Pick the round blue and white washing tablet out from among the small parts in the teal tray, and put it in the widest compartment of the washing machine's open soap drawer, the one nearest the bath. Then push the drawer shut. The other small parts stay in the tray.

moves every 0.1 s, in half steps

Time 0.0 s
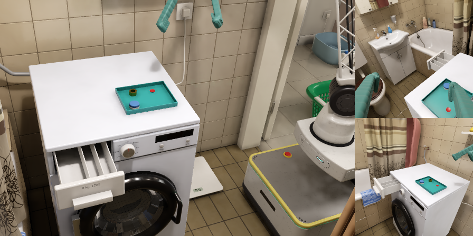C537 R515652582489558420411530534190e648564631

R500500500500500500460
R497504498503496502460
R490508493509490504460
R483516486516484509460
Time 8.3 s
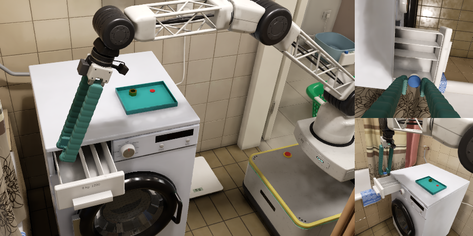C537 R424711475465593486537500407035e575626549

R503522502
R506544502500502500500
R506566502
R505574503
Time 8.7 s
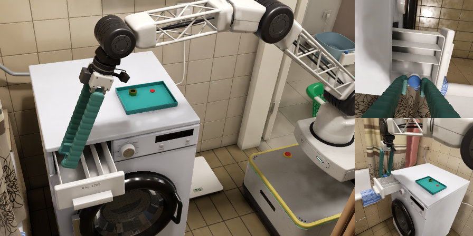C537 R425720475465593486536500407035e576624550

R502580501
R500576500
R500562500
R500546500
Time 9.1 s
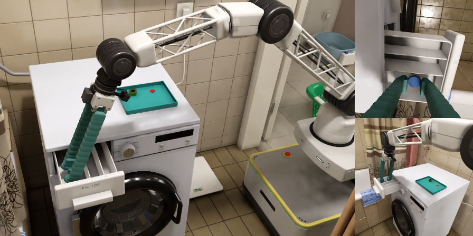C537 R425736476465593486536500407035e576625549

R502532501
R500528500500500500515
R500516500
hold
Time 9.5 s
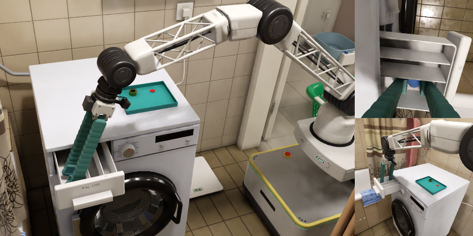C537 R425741476465593486536500407035e575625549

hold
hold
hold
hold
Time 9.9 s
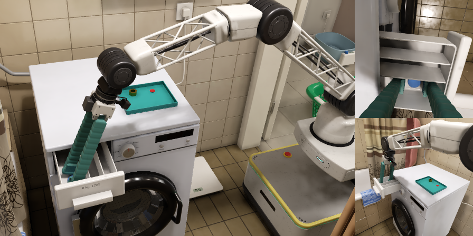C537 R425741475465593486536500407050e575625549

hold
R499476502
R499450502500500500460
R502422501500500500460
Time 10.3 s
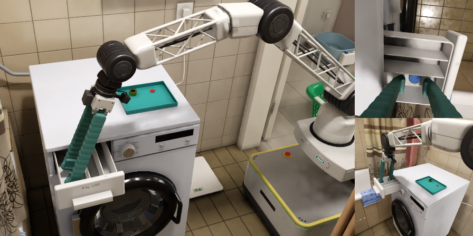C537 R425734476465593486536500407050e576625550

R503410495502500501460
R515412479506500502500
R530430457510500502460
R547464433515500503460
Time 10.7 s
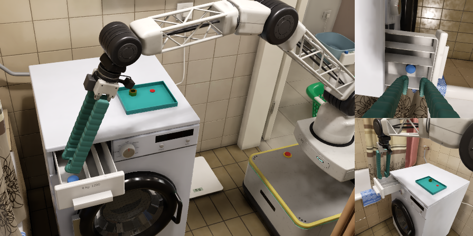C537 R430718470464593490536505407027e578624546

R560488417518500505500
R566506409521502508500
R563506412521502508500
R554522426517500504500
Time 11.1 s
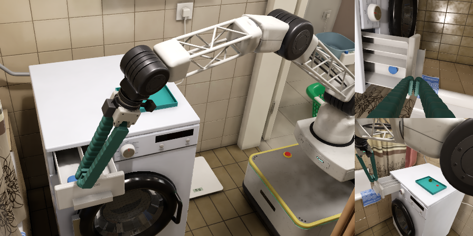C537 R443718451459591504535520409000e586628528

R540542445512500504500
R522556472508500503500
R506564495
R491550523
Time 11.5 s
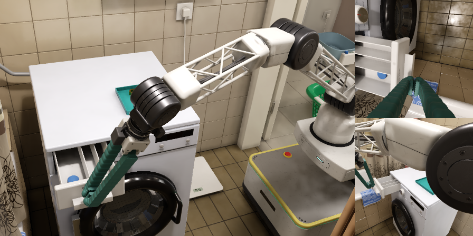C537 R447729446458590509535525410000e590631520

R484526540
R479508558
R475502568
R470498579
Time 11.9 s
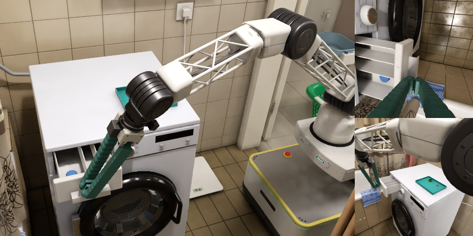C537 R443732457458590508535525410000e588626527

R468500585
R467498586
R468498585
R470500579
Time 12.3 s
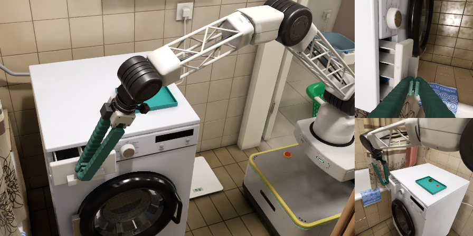C537 R436732475458590508535524410000e586621538

R475500568
R483498549
R488498531
R491500523
